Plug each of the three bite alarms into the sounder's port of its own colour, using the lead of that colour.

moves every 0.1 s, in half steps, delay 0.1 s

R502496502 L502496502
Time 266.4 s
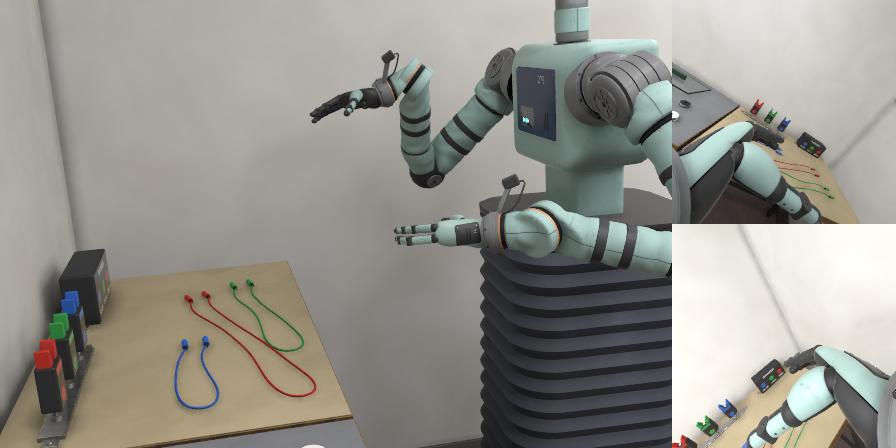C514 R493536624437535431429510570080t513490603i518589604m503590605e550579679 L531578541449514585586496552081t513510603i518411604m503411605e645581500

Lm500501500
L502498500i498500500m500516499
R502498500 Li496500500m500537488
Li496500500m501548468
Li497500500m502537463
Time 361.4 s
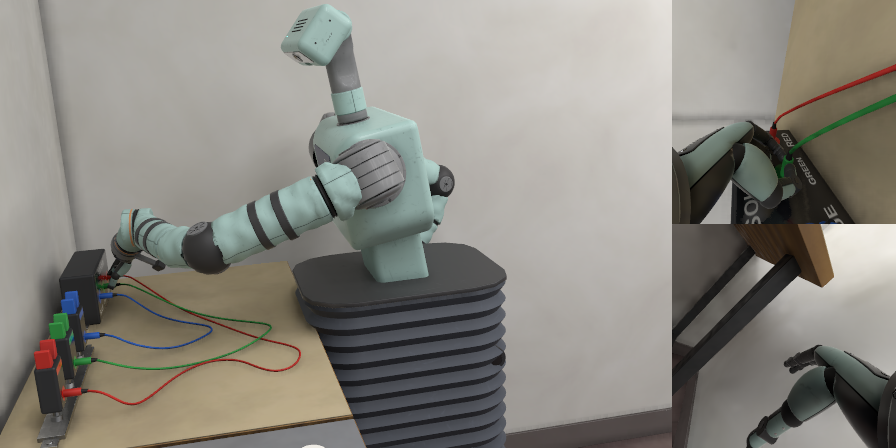C514 R486680685464591520421458544080t513490603i518589604m503590605e557589688 L365624616445583489519500402002t517471591i515451592m505462553e439582541

Lt499489494i502512493
Lt501500500i500501500
L503498497t500501500i499499500
Lt500502500i497498500
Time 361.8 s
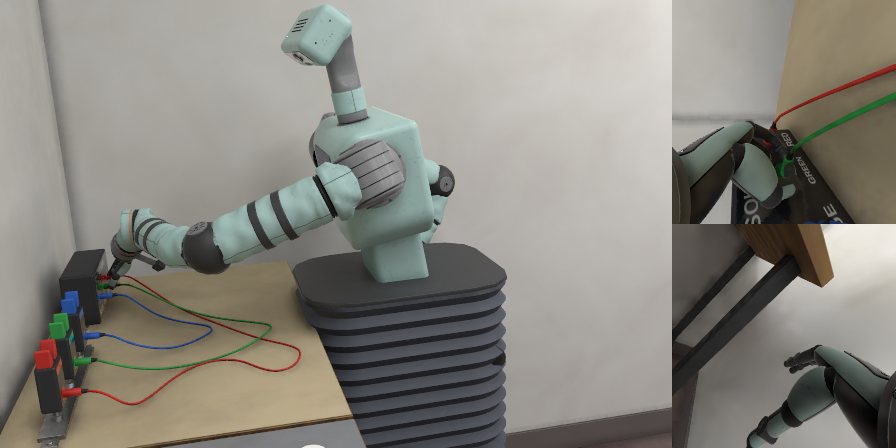C514 R487680685464591520421458544080t513490603i518589604m503590605e557589688 L365624615445583489520500402001t517471590i518451592m505462553e439582541

Lt500503500i499498499
Lt500504500i499497499
Lt499506500i499493499m500501504
Lt498504500i499494500m500502506
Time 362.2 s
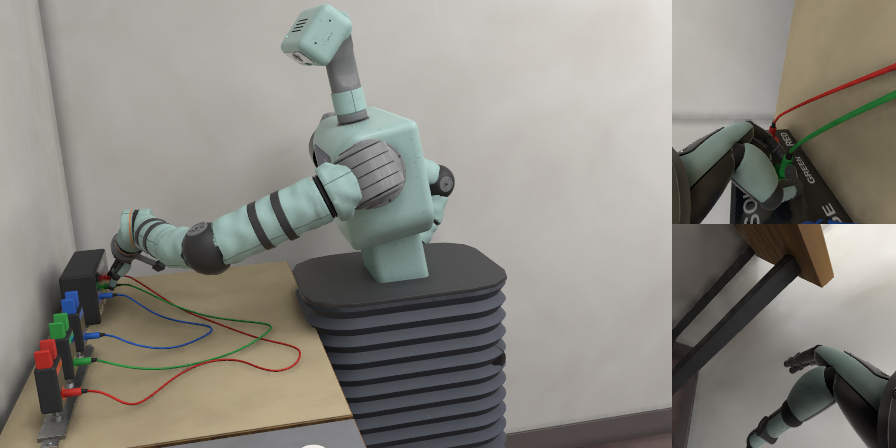C514 R486680685464591520421458544080t513490603i518589604m503590605e557589688 L366624615445583489520500402006t517473591i515448592m505462553e439582541

Li500497500m500501507
Lt498501500m500500505
Lm500500504
hold
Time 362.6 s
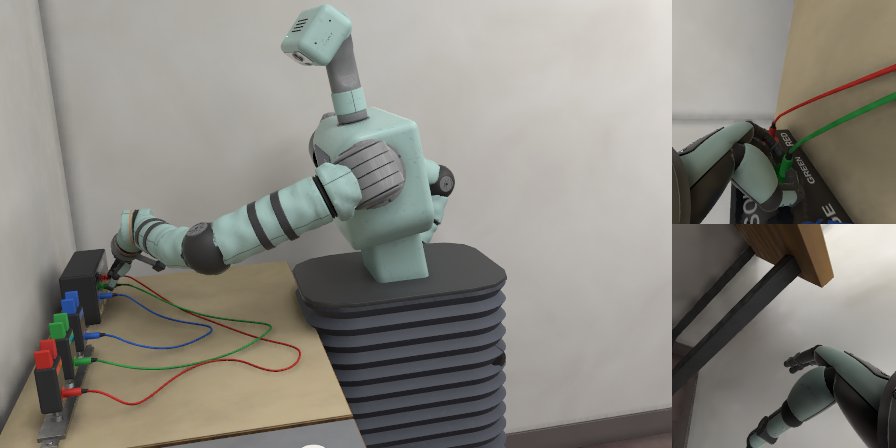C514 R487680685464591520421458544080t513490603i518589604m503590605e557589688 L366624615445583489520500402011t515477591i515443592m505464559e439582541

Lm500500502
hold
L508486500
L522470502
L543456504
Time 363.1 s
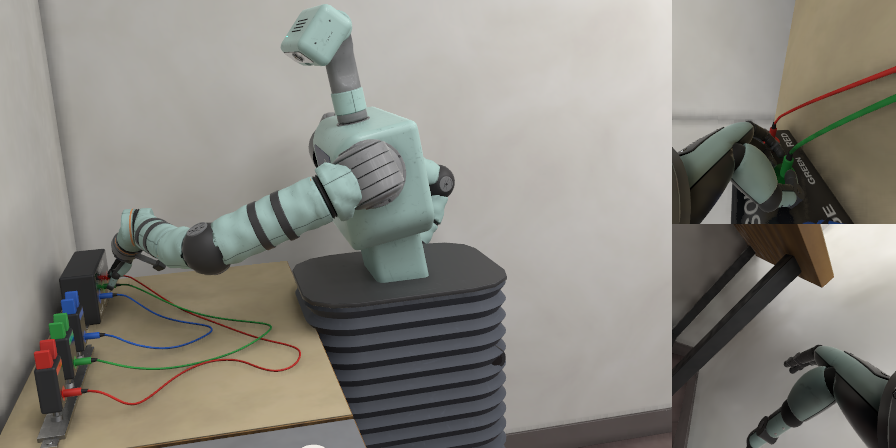C514 R487680685464591520421458544080t513490603i518589604m503590605e557589688 L366623615445583489520500402012t514478591i515443592m505464562e439582541

L567448505
L578456483499500502500
L573472449
L567484422499500502500
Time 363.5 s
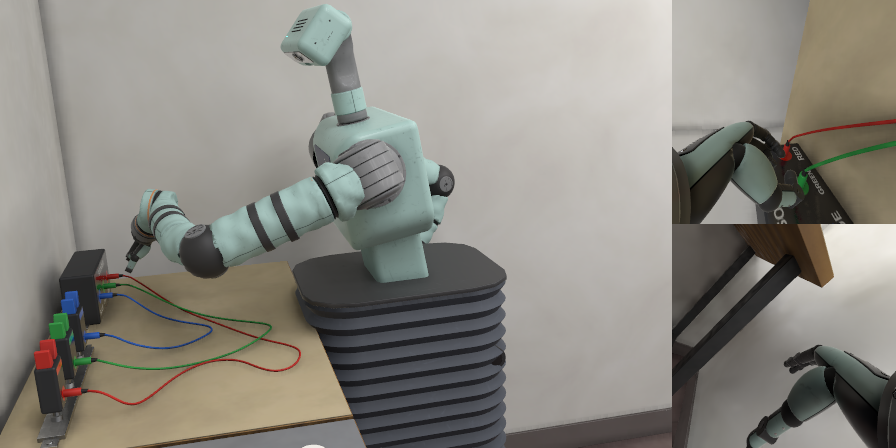C514 R487680686464591520421458544080t513490603i518589604m503590605e557589688 L379614615444582489520500402012t514478591i515443592m505464562e440582532

L563492408499500504500
L557496404
L555496406498500501500
L555496406497500503500
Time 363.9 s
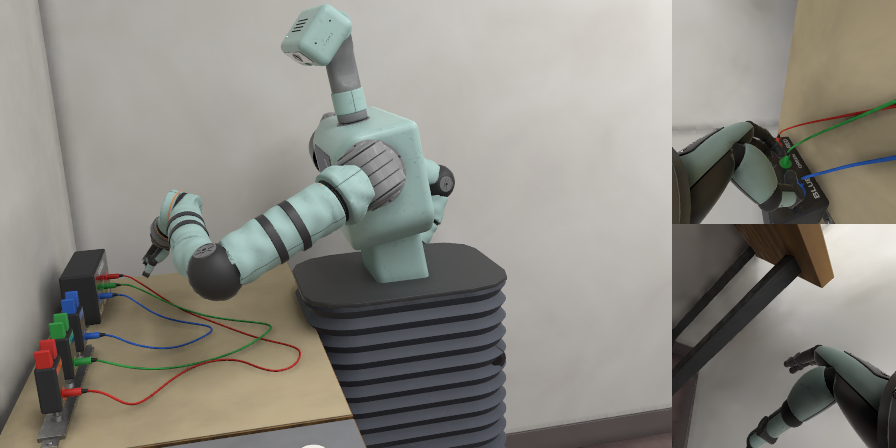C514 R487680685464591521421458544080t513490603i518589604m503590605e557589688 L393612596442580489519500402012t514478591i515443592m505464562e448584511

L557498406499500504500
L557498406499500504500
L555498406
L552498409498500501500
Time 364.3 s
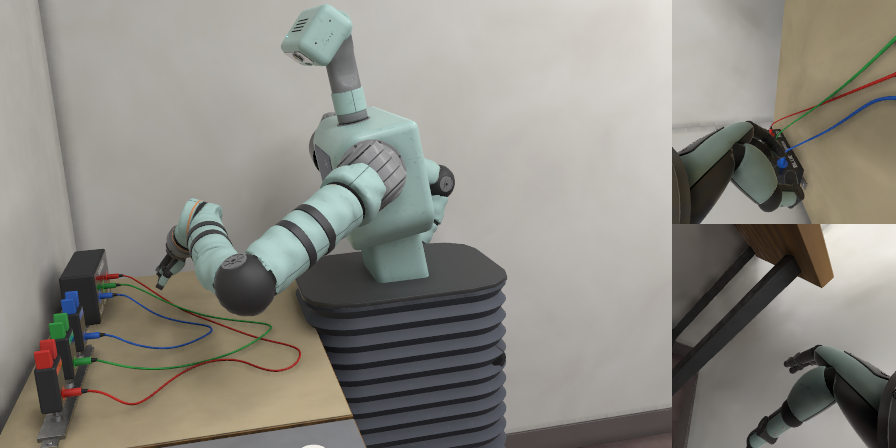C514 R487680685464591521421458544080t513490603i518589604m503590605e557589688 L405611576439578488519500402012t514478591i515443592m505464562e463582491

L550496417497500503500
L541496431
L530498448499500502500
L517498470
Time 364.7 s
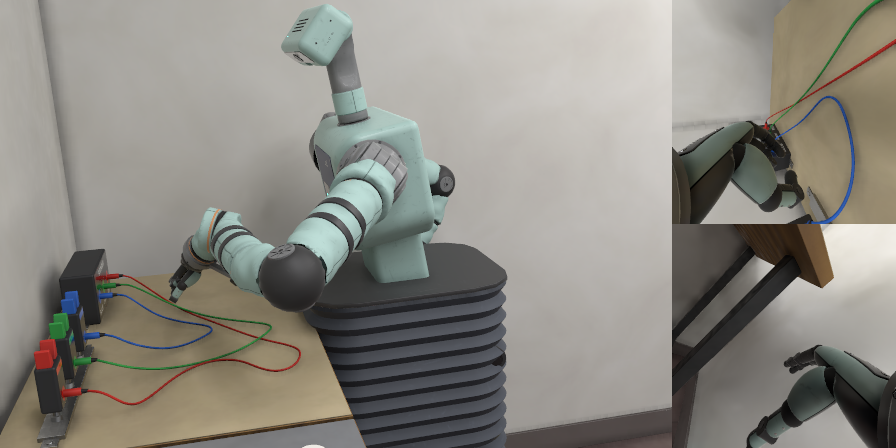C514 R487680685464591521421458544080t513490603i518589604m503590605e557589688 L415611557437577488519500402012t514478591i515443592m505464562e481574477

L508498488
hold
hold
hold
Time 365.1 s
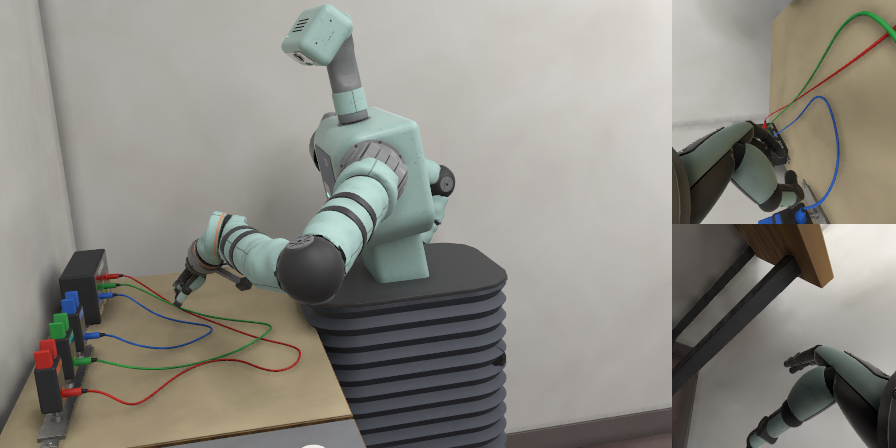C514 R487680685464591521421458544080t513490603i518589604m503590605e557589688 L417611553437576488519500402012t514478591i515443592m505464562e486572474

hold
hold
hold
hold
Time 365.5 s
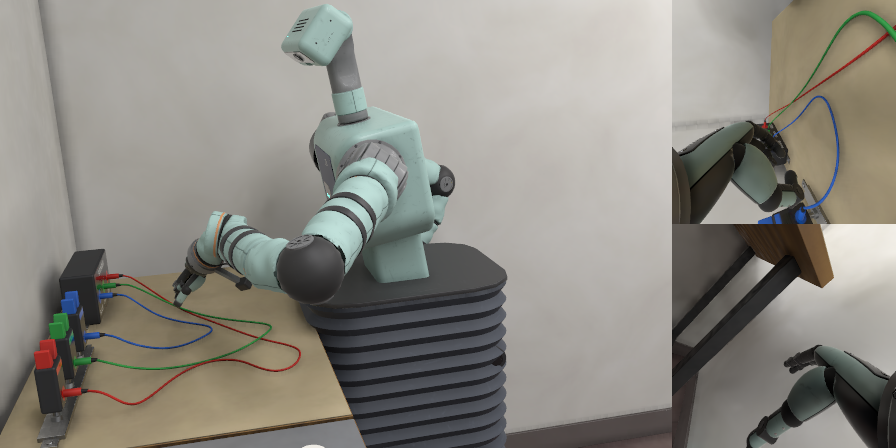C514 R487680685464591521421458544080t513490603i518589604m503590605e557589688 L417611553437576487519500402012t514478591i515443592m505464562e486572474

hold
hold
hold
hold
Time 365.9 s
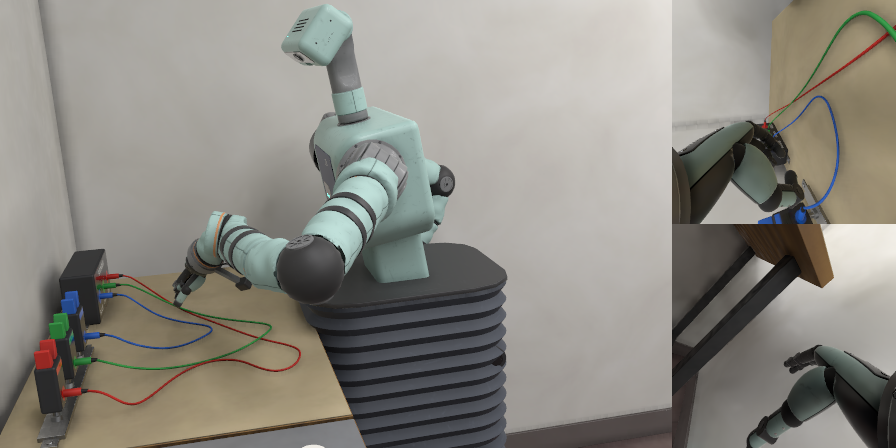C514 R487680685464591521421458544080t513490603i518589604m503590605e557589688 L417611553437576487519500402012t514478591i515443592m505464562e486572474

done
